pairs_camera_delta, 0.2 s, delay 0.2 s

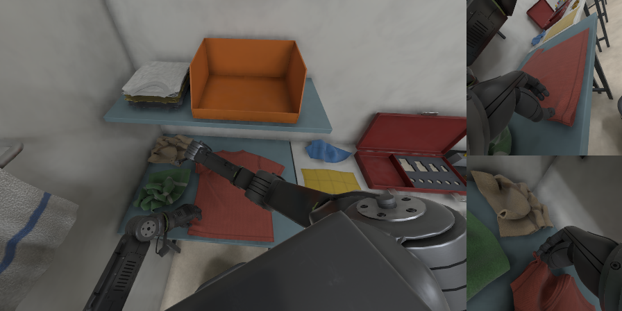R -182 15 816, -2 57 82, -32 -78 54, 0, tips 11 44 101, 19 46 105, 3 50 106, -11 41 103, -23 43 92. L -147 249 639, 16 54 83, -76 60 -25, 24, tips 12 -21 104, 18 -58 105, 3 -58 105, -11 -58 102, -23 -60 92. Base. Head -26 52. Camera 1475, 0 -62 -78

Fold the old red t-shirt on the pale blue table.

R: position x=+0 y=+0 z=+0 thumb thumb_x=+3 thumb_y=+10 thumb_z=-5 index index_x=-2 index_y=-12 index_z=-5 middle middle_x=+0 middle_y=-8 middle_z=-4 ring ring_x=+0 ring_y=+0 ring_z=+0 little little_x=+0 little_y=+0 little_z=+0 | L: position x=-2 y=+10 z=-3 rotation rx=+3.8 ry=+6.2 rz=+5.1 grip=+1 thumb thumb_x=+0 thumb_y=+0 thumb_z=+0 index index_x=+0 index_y=+0 index_z=+0 middle middle_x=+0 middle_y=-1 middle_z=+0 ring ring_x=+0 ring_y=+0 ring_z=+0 little little_x=+0 little_y=+0 little_z=+0 | base forward=+0 left=+0 turn_left=+0.0
